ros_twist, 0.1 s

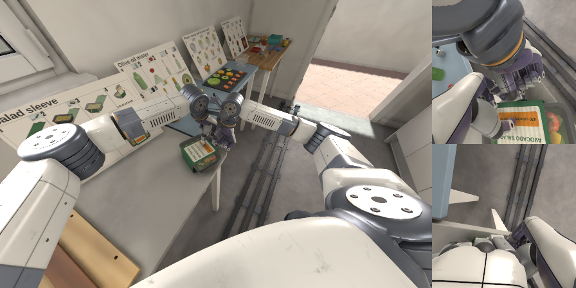R 495 -182 803, -16 72 -67, 14 -66 -74, 0, tips 21 44 80, 17 51 125, 6 44 74, -10 40 66, -22 39 59. L 518 -161 842, -20 26 -94, -57 75 33, 23, tips 16 -21 124, 15 -74 125, 7 -43 74, -10 -40 66, -21 -39 59. Base. Camera 120 -31 1305, 60 -26 -76, -40 -92 0

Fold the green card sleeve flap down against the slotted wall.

right_twist: {linear: {x: 0.006, y: -0.011, z: -0.011}, angular: {x: 0.00, y: 0.00, z: 0.00}}
right_gripper: {position: 0.000}
right_thumb: {thumb_x: 0.000, thumb_y: 0.000, thumb_z: 0.000}
right_index: {index_x: 0.000, index_y: -0.009, index_z: -0.005}
right_middle: {middle_x: 0.000, middle_y: 0.000, middle_z: 0.000}
right_ring: {ring_x: 0.000, ring_y: 0.000, ring_z: 0.000}
right_little: {little_x: 0.000, little_y: 0.000, little_z: 0.000}
left_twist: {linear: {x: 0.001, y: 0.007, z: 0.001}, angular: {x: 0.01, y: -0.01, z: 0.04}}
left_gripper: {position: 0.008}
left_thumb: {thumb_x: 0.000, thumb_y: 0.000, thumb_z: 0.000}
left_index: {index_x: 0.000, index_y: 0.000, index_z: 0.000}
left_middle: {middle_x: 0.000, middle_y: 0.000, middle_z: 0.000}
left_ring: {ring_x: 0.000, ring_y: 0.000, ring_z: 0.000}
left_little: {little_x: 0.000, little_y: 0.000, little_z: 0.000}
cmd_vel: {linear: {x: 0.000, y: 0.000}, angular: {z: 0.00}}
